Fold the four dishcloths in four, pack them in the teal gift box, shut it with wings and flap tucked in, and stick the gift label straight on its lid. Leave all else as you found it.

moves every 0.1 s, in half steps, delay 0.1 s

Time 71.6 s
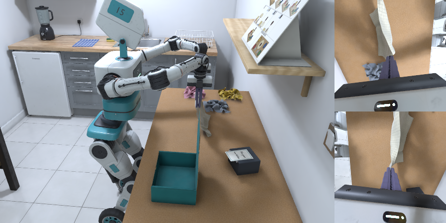C527 R546667591500600500600500491003e496605537 L552667646500600500400500509002e517607710

R450536505 L449536504e492506528
R453536504 L452536506
R453538504 L455538505
R455536505e492506483 L456538503
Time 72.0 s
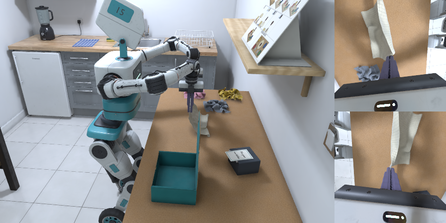C527 R536675592500600500600500491003e493608531 L541675647500600500400500509002e515609717

R455538505e492504486 L455538505
R453540504 L453540504
R453542504 L452542506
R452542506 L450542505
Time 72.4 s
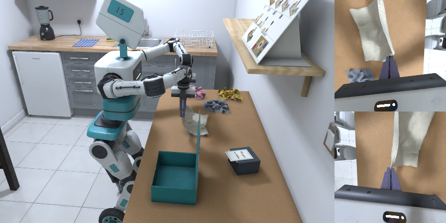C527 R525684593500600500600500491003e492609527 L531684648500600500400500509002e514613720

R450540505 L450540505
R453540504 L453540504
R456540503 L456538503e499510509
R457538504 L457538504e501510503
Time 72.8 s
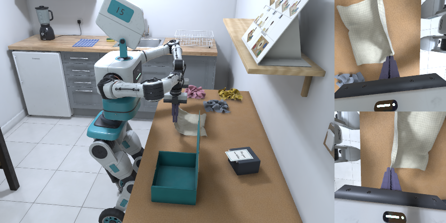C527 R515693595500600500600500491003e491613524 L520693649500600500400500509002e514616723

R460534504 L460534504e501508503
R463530503 L465532504e501512506
R467526503 L470526503
R475522503 L473522502
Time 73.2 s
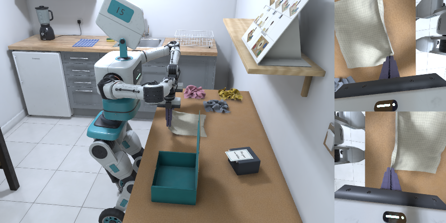C527 R506700595500600500600500491003e491616523 L512700650500600500400500509002e514619723

R480518502 L478518501
R486512501 L486512501
R493506500 L494506501
hold
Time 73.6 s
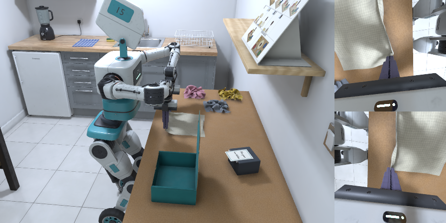C527 R502703596500600500600500491003e491618523 L508703650500600500400500509002e515621723

hold
hold
R506492501 L504492500
R512484500 L511484502
R519480500e498480503 L520480503
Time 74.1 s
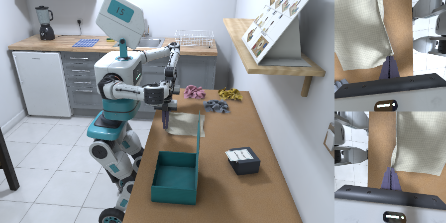C527 R503703596500600500600500491003e491618523 L508703650500600500400500509002e515621723

R524478499e498482503 L524476503
R527476498 L528476503
R529478499 L531478503
R533480499 L532480501
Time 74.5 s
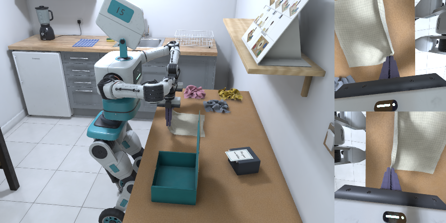C527 R508698595500600500600500491003e491615524 L513698651500600500400500509002e514619725

R533482499 L535482500
R538484500 L539484501
R540484499 L542484500
R543486498 L543486498e501488494
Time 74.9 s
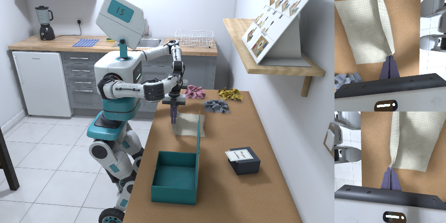C527 R515694595500600500600500491003e492614525 L521694651500600500400500509002e513618725

R546488498 L543488498
R544492497 L543492498
R543496498 L543496498
R543502498 L543502498
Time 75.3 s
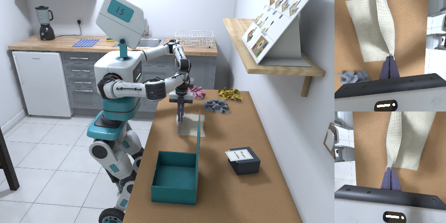C527 R525691595499600500600501491003e493614527 L530691651499600500400499509002e514616723

R542506497 L542506497
R542512497499500497500e511506516 L540514499
R542518497e511506516 L540518499
R539524498e513512517 L540524496
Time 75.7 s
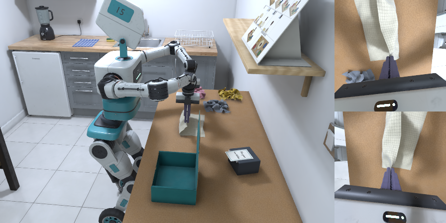C527 R534693594500600500600500491003e496615531 L539693650499600500400499509002e515618721

R537526497e513514517 L540526496
R535526496 L536526499
R533526497 L532526498
R530528497 L530528497
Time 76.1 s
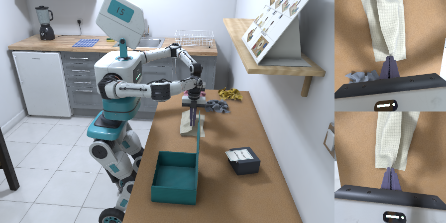C527 R542698594500600500600500491003e498618534 L548698650499600501400499509002e517621717

R529530499 L528528496
R527532498 L525530497
R525530497 L525532497
R520528498 L521530496
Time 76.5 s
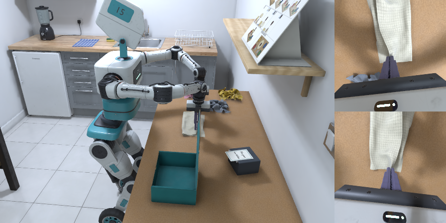C527 R549705593500600500600500491003e501623537 L554704649499600500400499509002e519625714

R517524499 L517524499
R513520498 L512520500
R509516501 L509516501e502500492
R506512499 L506512499
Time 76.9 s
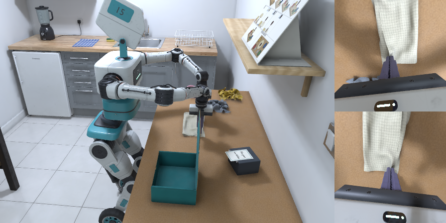C527 R553710593500600500600500491003e502626540 L558710649500600500400500509002e520628712

R503508499 L504506498
R503504499
hold
hold
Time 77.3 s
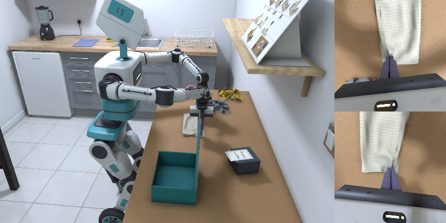C527 R554712593500600500600500491003e502628540 L559712648500600500400500509002e520628710

hold
L501500503
R500500500500500500527 L501500506500502500528
R501500498 L501500506
R501498498500500500540 L502500504500500500540
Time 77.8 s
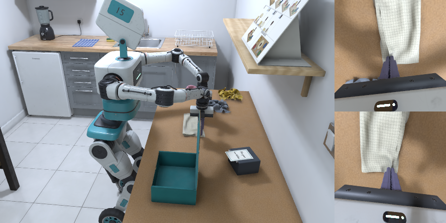C527 R554712593500600500600500491003e502628540 L559712649500600500400500510002e520628711

R501498498 L502498501
R503496499500500500540 L502498501500500500529
R503496499500500500520 L502496501
R500494500 L502492501
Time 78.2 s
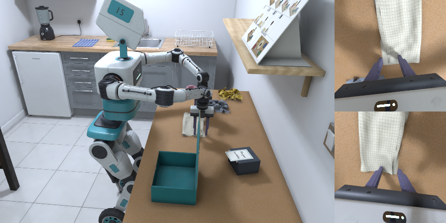C527 R554711593500600500600500491057e502628540 L559712650500600500400500510056e520628711

R497482501500502500500e500486500 L500482500500498500500
R497468498500504500500e500476500 L501470503500496500500
R495454497500508500500 L500456507500492500500
R494448499500510500500 L499450509500490500500
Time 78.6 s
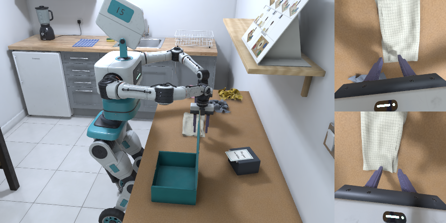C527 R554706592500600500599500489057e502625540 L560707650500600500400500507056e520626712

R493450500500510500500 L501450510500490500500
R494460499499512502500 L500458512500488500500
R494474499499514502500 L502468513500486500500
R496486500502516501497 L503478514500484500500
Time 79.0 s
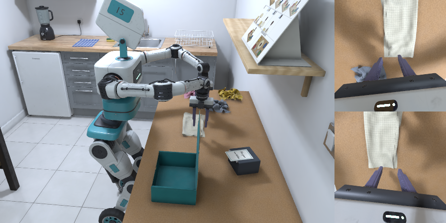C527 R552696592500600500598500480057e501620538 L560696652500600500400500499056e518622715

R496490500502518501500 L507482516500482500500
R496490500500522500500 L508484517498478499500
R493492500498524499500 L509486520497476498500
R494492499500526500497e498488499 L510486522497474498500
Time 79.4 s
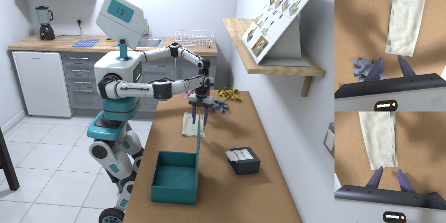C527 R551694592500600500594500465054e500618538 L561692656501600499401501483056e517620717

R496492500500528500500e499486502 L511484523497472498500
R496494500500530500500 L513484524498470496500
R494494501500532500500 L514486527498468496500
R494492501500534500500 L514488527498466496500e489488519
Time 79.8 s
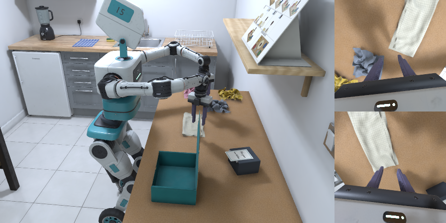C527 R550693592500600500584500445051e499616537 L564689661504600497407502462056e515619722

R494494501500534500500 L516488528497466498500
R494496499500534500496 L517488529497466498500
R494494499500536500500 L517488529496464495500
R496494500500536500495 L517490529496464495500
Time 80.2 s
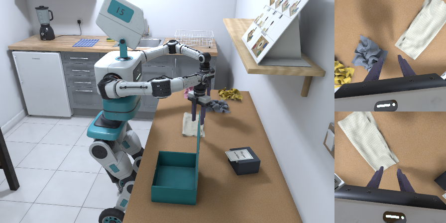C527 R549691592501600500567500425051e499615536 L567687668507600496421503439056e513617726

R496496500500536500500e499488502 L517490529496464495500
R496496500499536502500 L517490529496464495500
R496496500502534501500 L517492529496466495500
R494496501502534501497 L516492528496466495500
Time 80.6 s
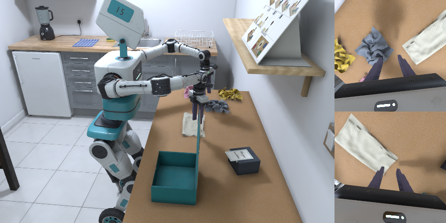C527 R548690592500600500544500410046e498613536 L571684674512599495441503420056e510617730

R497496501500534500500 L517492527498468496500
R497496501500532500500 L518492525498470496500
R497498501500530500500 L515494526498470496500e493492507
R497498501500528500497 L514494523496472495500
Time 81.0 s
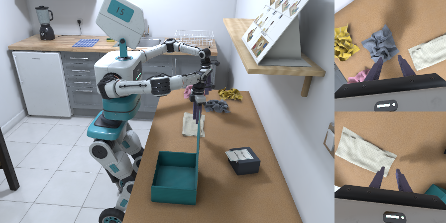C527 R547689592500600500520500402043e498612536 L575683680516599496462503408056e508617733

R497498501500526500500e497490501 L514496520495474497500
R498498499500522500500 L512498519497476498500
R497498501500520500500 L510498518499480497500
R497500501500518500497 L509498515499482497500
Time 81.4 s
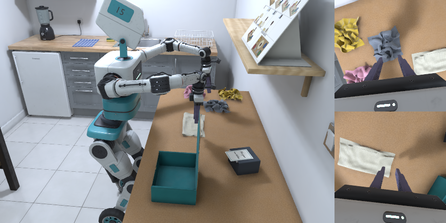C527 R546689592500600500501500400040e497611536 L577682684519598497481501402056e507616735

R498500499500514500500 L507498511498486499500
R498500499500510500500 L506498509498490499500
R498500499500506500500
R500500500 L500500500500498500500
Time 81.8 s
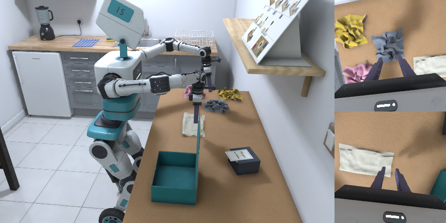C527 R546689592500600500491500400037e497610536 L579681687520598498490500400056e507616735

hold
L500500500
R499502502
R496514502
R493530503
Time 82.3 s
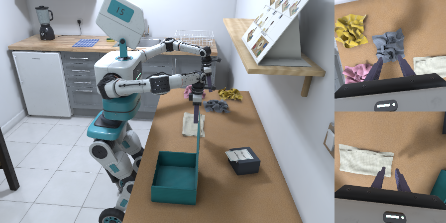C527 R546689592500600500490500400037e497610536 L579681687520598498491500400056e507616735

R491544504
R491550506
R491552506e507520504
R491552506e506514506
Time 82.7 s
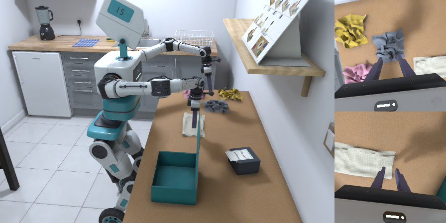C527 R544699593500600500491500400037e498614536 L579681687520598498490500400056e507616735

R493548503
R494540501
R497532501
R499524502
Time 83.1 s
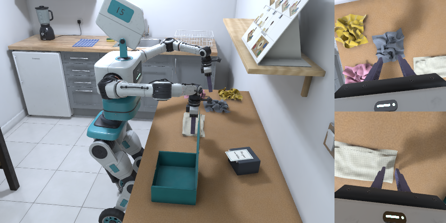C527 R543709594500600500491500400037e499618537 L579681687520598498490500400056e507616735

R500520500
R502518501
R500514500
R500510500
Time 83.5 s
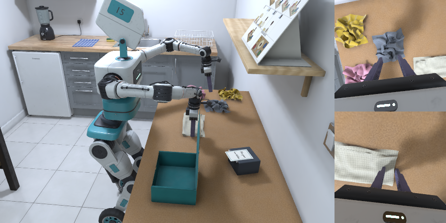C527 R543713594500600500491500400037e500621537 L579681687520598498490500400056e507616735

hold
hold
R500506500499500502497
hold
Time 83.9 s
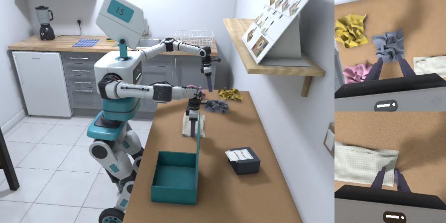C527 R543714594500600500491500400036e500621537 L579681687520598498490500400056e507616735

hold
hold
R498506499500500500494
hold
hold
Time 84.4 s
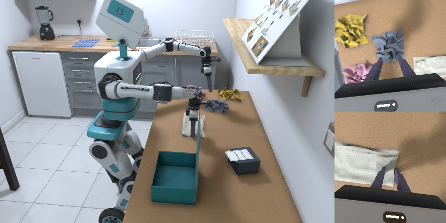C527 R543714594500600501491501400036e500622537 L579681687520598498490500400056e507616735

hold
R499506497
R499506497497500501497
hold
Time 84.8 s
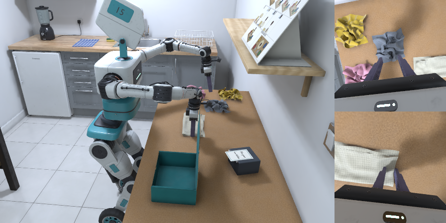C527 R543714595500600501491501400028e500622537 L579681687520598498490500400056e507616735

hold
hold
R499506497499500502496
hold
hold
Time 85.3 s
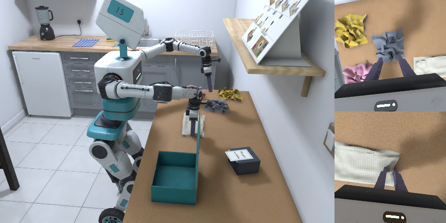C527 R543714595500600501491501400025e500622537 L579681687520598498490500400056e507616735

R499506494498500499500
R499506494498500499496
hold
R499506497
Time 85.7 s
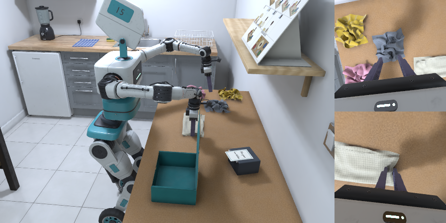C527 R543714594501600501491501400022e500622537 L579681687520598498490500400056e507616735

hold
R499506497497500501496
hold
hold
hold
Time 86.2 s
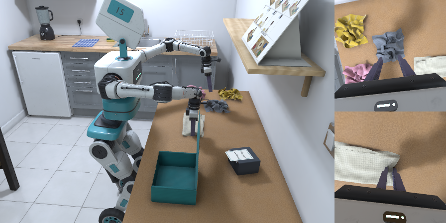C527 R543714595500600500491500400018e500622537 L579681687520598498490500400056e507616735

R498506496499500502496
hold
hold
hold
R498506496500500500496
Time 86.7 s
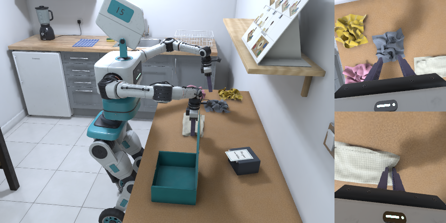C527 R543714595500600500491500400015e500622537 L579681687520598498490500400056e507616735

hold
hold
hold
R499506497497500501496
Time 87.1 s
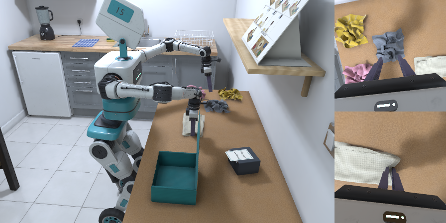C527 R543714594501600501491501400012e500622537 L579681687520598498490500400056e507616735

hold
hold
hold
R498506496499500502495
